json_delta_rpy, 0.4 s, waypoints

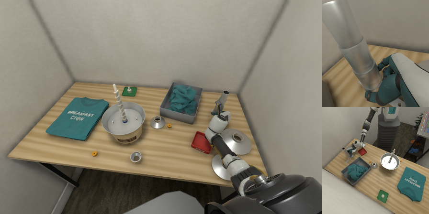R 477 -607 76, 76 -19 -63, -26 -97 -2, 31, tips 15 15 124, 15 77 125, 7 45 63, -10 43 56, -22 42 51. Base. Head -23 46. Camera 66 -37 750, 64 -27 -72, -39 -92 0

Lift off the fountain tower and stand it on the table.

{"arm": {"position": {"x": -0.8, "y": -0.4, "z": 0.2}, "grip": 0.48, "thumb": {"thumb_x": 0.3, "thumb_y": -10.2, "thumb_z": 0.1}, "index": {"index_x": 0.0, "index_y": 11.0, "index_z": 0.0}, "middle": {"middle_x": 0.0, "middle_y": -1.5, "middle_z": 6.0}, "ring": {"ring_x": 0.0, "ring_y": -0.5, "ring_z": 3.0}, "little": {"little_x": 0.0, "little_y": -1.5, "little_z": 3.5}}, "base": {"forward": -0.1, "left": 0.2, "turn_left": 0.0}, "head": {"pan": 0.1, "tilt": 0.0}}
